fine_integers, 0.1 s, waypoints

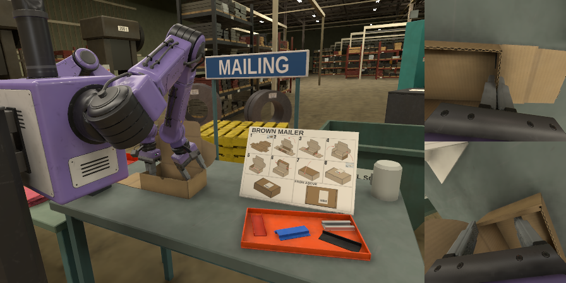R 513 -47 77, 45 -8 -89, -87 17 -46, 72. L 471 167 33, 1 0 -100, -1 100 0, 6. Base. Camera -247 -694 476, 78 57 -27, 58 -81 -4
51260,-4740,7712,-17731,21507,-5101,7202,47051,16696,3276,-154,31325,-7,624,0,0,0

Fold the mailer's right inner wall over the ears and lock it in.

50938,-4931,7793,-15402,24590,-4459,7202,47158,16949,2053,-143,31441,-78,0,-1,0,-3
